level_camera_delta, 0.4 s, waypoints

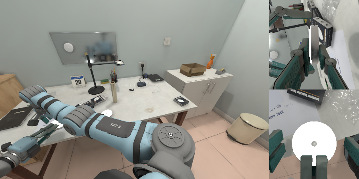R -437 435 338, -13 98 18, 98 15 -12, 106. L -443 438 297, 9 24 97, -18 96 -23, 15. Camera 535, 0 53 85, 100 0 0

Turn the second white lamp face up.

R501500500500500500469 L500500500500500500494
